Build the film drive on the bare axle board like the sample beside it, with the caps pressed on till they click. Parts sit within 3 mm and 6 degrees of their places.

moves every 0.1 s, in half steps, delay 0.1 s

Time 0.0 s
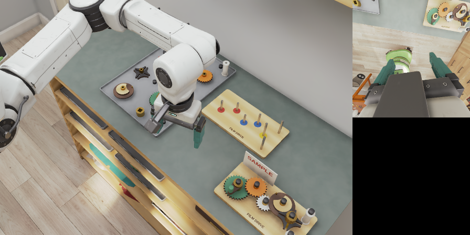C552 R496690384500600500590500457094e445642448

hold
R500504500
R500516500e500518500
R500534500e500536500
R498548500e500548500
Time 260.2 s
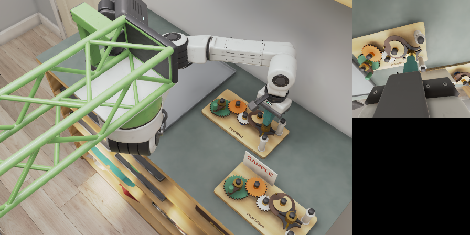C552 R569748438500600500569500428000e493696469

R538482505
R553504509
R559514510
R547520509
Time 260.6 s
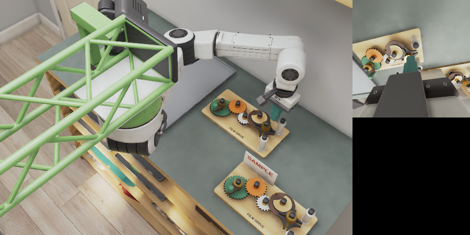C552 R577745440500600500569500428000e501694467

R528518504
R510518501
R504520499
R500518500
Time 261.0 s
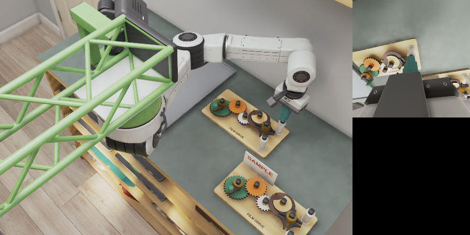C552 R583749441500600500569500427000e504696465

R500520500
R500524500
R500526500
hold
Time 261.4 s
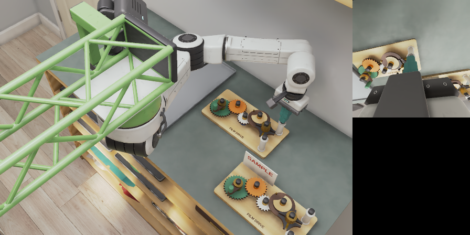C552 R583750441500600500569500427000e504696465

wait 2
R500512500
R498496502e502490502
R495478503
R489462507
R467472518
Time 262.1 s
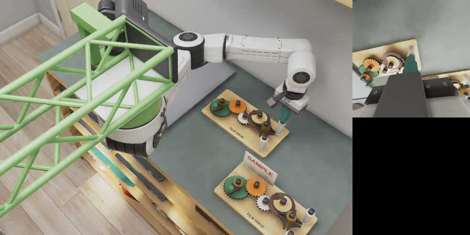C552 R582747441500600500569500427000e503694466

R446496529
R430518539
R432528537e425514516
R452530528
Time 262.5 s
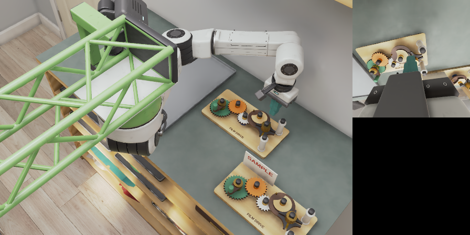C552 R571747447500600500569500428000e490696470

R474528515
R489526505
R496520501
R500518500
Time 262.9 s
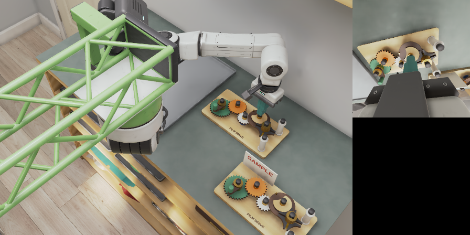C552 R566753450500600500569500427000e485698470

R500520500
R500524500
R500526500
hold
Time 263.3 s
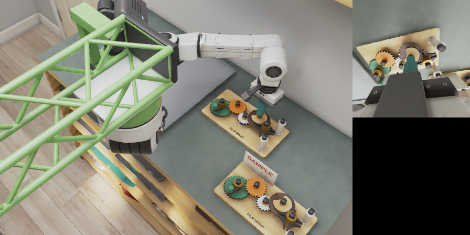C552 R566753450501600500569499427000e486699470

hold
R498512500
R498496502
R498472502
R496452501
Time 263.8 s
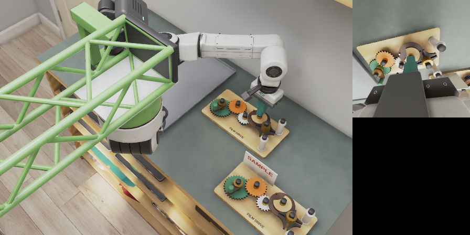C552 R565751450500600500569500427000e485698470

R484462502e487472508
R467492505e471490506
R451522507
R446540509
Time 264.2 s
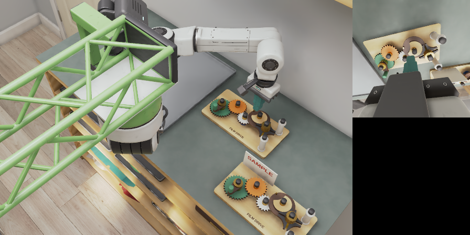C552 R559748452500600500569500428000e479696471

R461542507
R479536503
R492528501
R498522500
